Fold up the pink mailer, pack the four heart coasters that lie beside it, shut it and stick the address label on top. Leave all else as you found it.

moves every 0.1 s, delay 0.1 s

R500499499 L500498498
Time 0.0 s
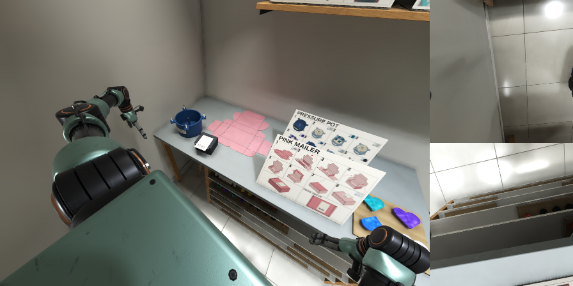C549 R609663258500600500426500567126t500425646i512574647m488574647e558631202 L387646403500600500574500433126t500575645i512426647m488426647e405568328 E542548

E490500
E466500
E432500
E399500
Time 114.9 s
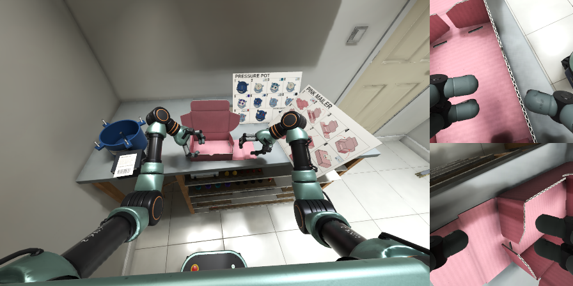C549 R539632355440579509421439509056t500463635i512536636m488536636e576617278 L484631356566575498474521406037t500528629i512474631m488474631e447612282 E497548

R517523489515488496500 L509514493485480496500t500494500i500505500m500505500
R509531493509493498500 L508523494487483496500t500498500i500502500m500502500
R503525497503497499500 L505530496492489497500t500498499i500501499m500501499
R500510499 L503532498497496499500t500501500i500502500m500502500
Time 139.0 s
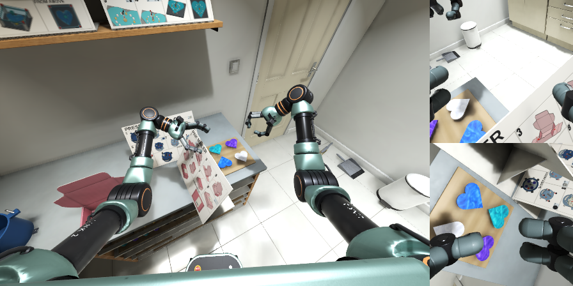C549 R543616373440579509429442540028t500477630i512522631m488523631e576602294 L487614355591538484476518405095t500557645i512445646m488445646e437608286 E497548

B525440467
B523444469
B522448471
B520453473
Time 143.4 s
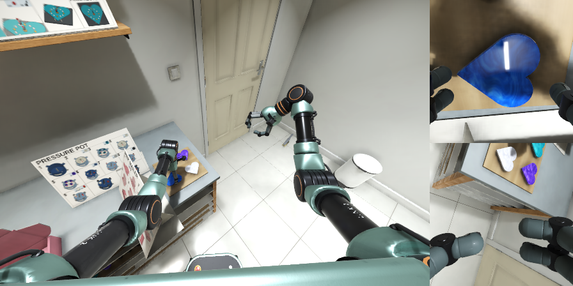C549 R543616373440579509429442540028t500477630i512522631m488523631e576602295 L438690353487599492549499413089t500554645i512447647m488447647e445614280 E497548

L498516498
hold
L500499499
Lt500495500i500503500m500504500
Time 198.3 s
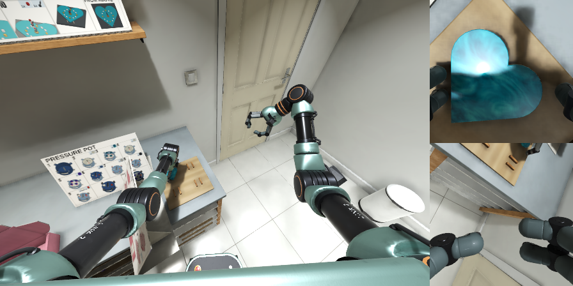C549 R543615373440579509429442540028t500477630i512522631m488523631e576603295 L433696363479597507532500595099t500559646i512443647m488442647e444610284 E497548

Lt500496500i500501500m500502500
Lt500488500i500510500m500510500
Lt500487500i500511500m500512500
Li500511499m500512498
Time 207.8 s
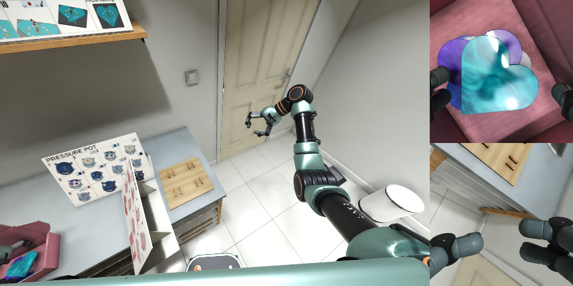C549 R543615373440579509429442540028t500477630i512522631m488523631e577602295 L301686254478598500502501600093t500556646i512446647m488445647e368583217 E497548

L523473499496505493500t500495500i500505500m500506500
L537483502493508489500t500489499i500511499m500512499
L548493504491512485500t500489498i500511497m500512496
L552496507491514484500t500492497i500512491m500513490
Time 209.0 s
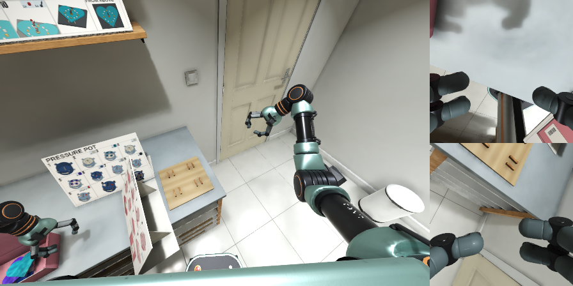C549 R543615373440579509429442540028t500477630i512522631m488523631e576602295 L352672274522597489566494575052t500535637i512466635m488467634e361561226 E497548

L532478537512522491500t500501497i500498500m500498500e502515494
L529476538513522492500i500499500e503517496
L527475538514521492500e504520497
L526474539516522493500e505523499
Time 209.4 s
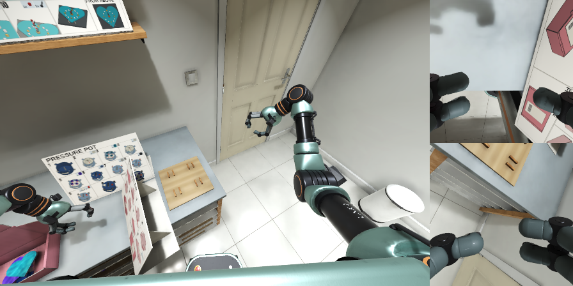C549 R543615373440579509429442540028t500477630i512522631m488523631e576602295 L363664289530595496582476552054t500536634i512465635m488465634e362565225 E497548

L525474538516521494500e506526500
L525472538517521495500
L525472538517521495500
L525471537518522495500
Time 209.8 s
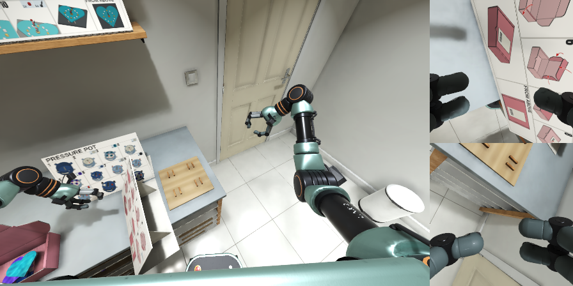C549 R543615373440579509429442540028t500477630i512522631m488523631e576602295 L373653305538592507590461518054t500536634i512465635m488465634e364574226 E497548

L526471537518521495500
L527471535518521496500
L528471535518522496500
L529471534518522496500
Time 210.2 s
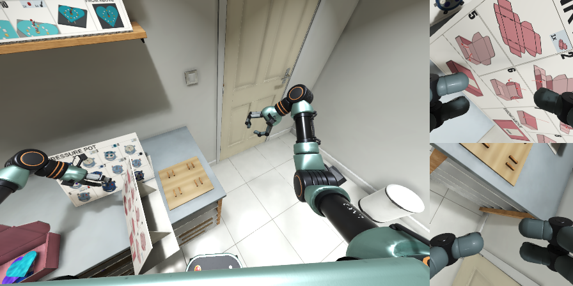C549 R543615373440579509429442540028t500477630i512522631m488523631e576602295 L385640323549585517586456473054t500536634i512465635m488465634e370588234 E497548

L531472533518522495500
L533474532519522495500
L535475532520523495500
L537477531520523495500
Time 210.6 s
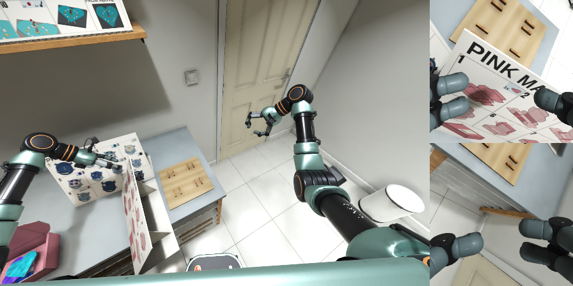C549 R543615373440579509429442540028t500477630i512522631m488523631e576602295 L399629337561576521568463437054t500536634i512465635m488465634e378598247 E497548

L538480530519522495500
L541483530519522495500
L543487529519521495500
L544492529520520495500
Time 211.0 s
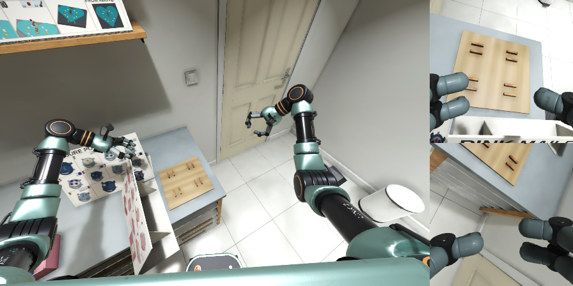C549 R543615373440579509429442540028t500477630i512522631m488523631e576603295 L415622350573566519542480411054t500536634i512465635m488465634e391604263 E497548

L543495528519519495500
L539498524516515497500
L531500519513511498500
L516501509507505499500
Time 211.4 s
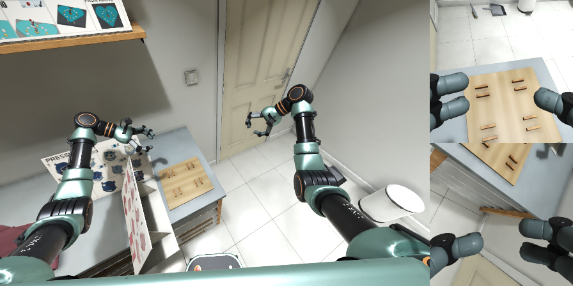C549 R543615373440579509429442540028t500477630i512522631m488523631e576603295 L431621360580558516520500402054t500536634i512465635m488465634e403605275 E497548

hold
hold
hold
L500499498500500500500
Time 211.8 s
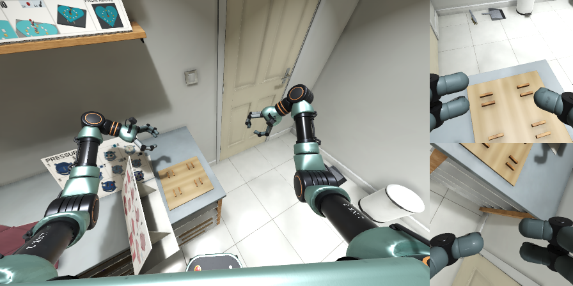C549 R543615373440579509429442540028t500477630i512522631m488523631e576603295 L432621361581557516518502402054t500536634i512465635m488465634e404605276 E497548

L501499499
B500502501
B498507504
B496515507
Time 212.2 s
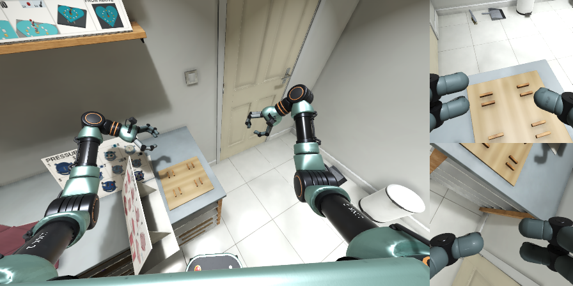C549 R543615373440579509430442540028t500477630i512522631m488523631e576603295 L432621361581557516518502402054t500536634i512465635m488465634e404605276 E497548

B493523511
B491530515
B489537519
B487542521
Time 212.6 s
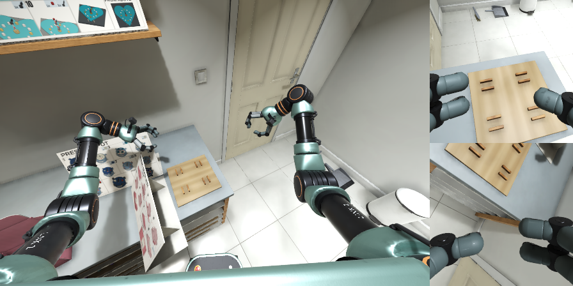C549 R543615372439579509430441540028t500477630i512522631m488523631e578603294 L432621361581557516518502402054t500536634i512465635m488465634e405605277 E497548

B485548524
B484553527
B483557529
B481562531
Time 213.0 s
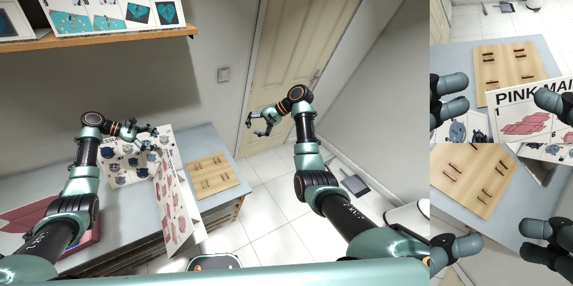C549 R543615372439579509430441540028t500477630i512522631m488523631e579603294 L432621361581557516518502402054t500536634i512465635m488465634e407605277 E497548

B479565533
B478567535
B477570536
B477572536
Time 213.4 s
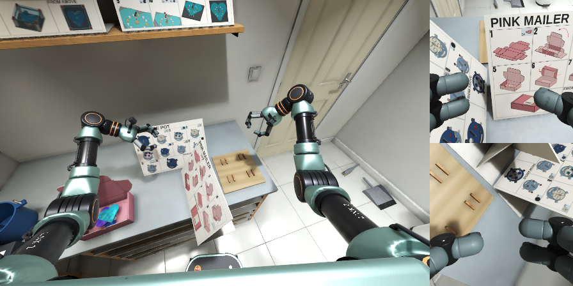C549 R543615372440579509429442540028t500477630i512522631m488523631e581603295 L432621361581557516518502402054t500536634i512465635m488465634e408605278 E497548

B477574537
B478572537
B477571537
B478569535
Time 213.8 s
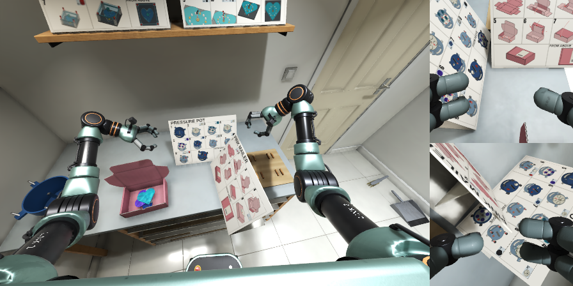C549 R543615372440579509429442540028t500477630i512522631m488523631e577603294 L433622361581557516518502402054t500536634i512465635m488465634e405605275 E497548

B479567534
B480564533
B481560531
B482556529
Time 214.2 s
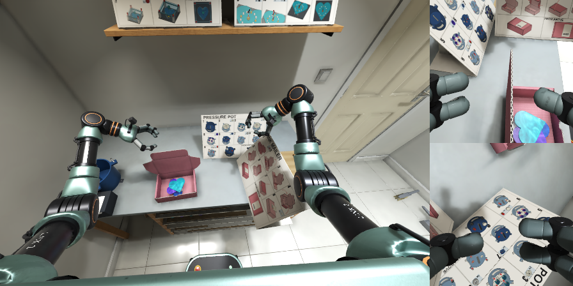C549 R543615373440579509429442540028t500477630i512522631m488523631e581603295 L432621361581557516518502402054t500536634i512465635m488465634e408605278 E497548

B484551526
B486547524
B488539520
B490534517
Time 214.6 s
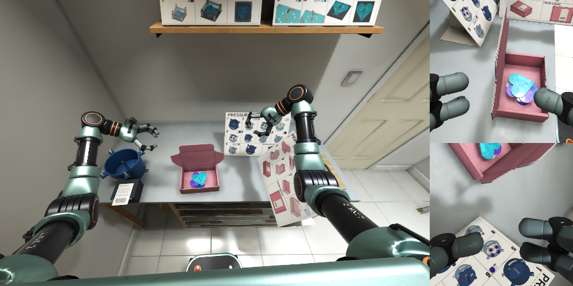C549 R544615373440579509429442540028t500477630i512522631m488523631e578603295 L433621361581557516518502402054t500536634i512465635m488465634e405605276 E497548

B492528514
B494520510
B496512506
hold
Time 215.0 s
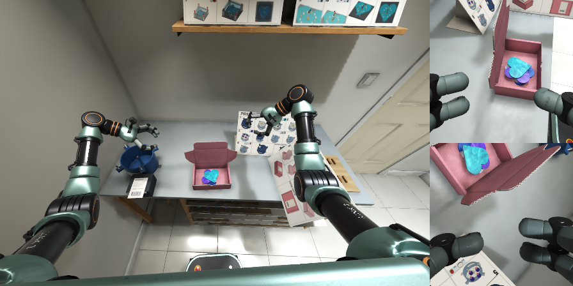C549 R544615373440579509429442540028t500477630i512522631m488523631e578603295 L433622361581557516518502402054t500536634i512465635m488465634e406605277 E497548

hold
hold
hold
hold
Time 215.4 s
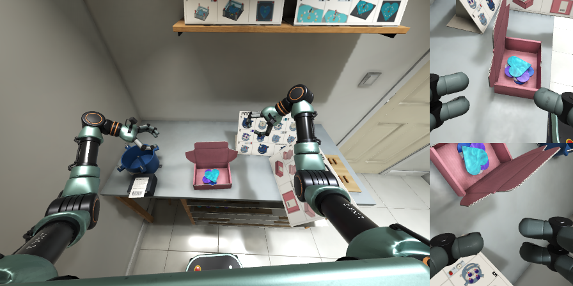C549 R543615373440579509430442540028t500477630i512522631m488523631e576602295 L432621361581557516518502402054t500536634i512465635m488465634e403605276 E497548

hold
hold
hold
hold
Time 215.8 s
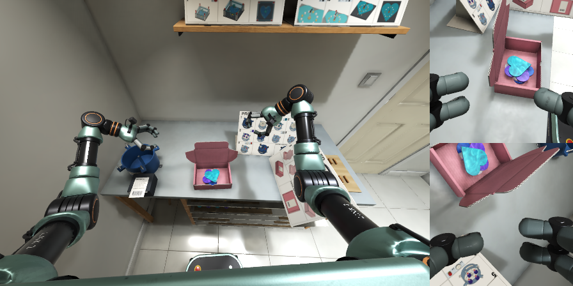C549 R543615373440579509429442540028t500477630i512522631m488523631e577603295 L432621361581557516518502402054t500536634i512465635m488465634e404605276 E497548

hold
R501503499e499503501 L501503499e501503502
R500511498e499511501 L500511498e501511502
R500519498e499518501 L500519498e501518502
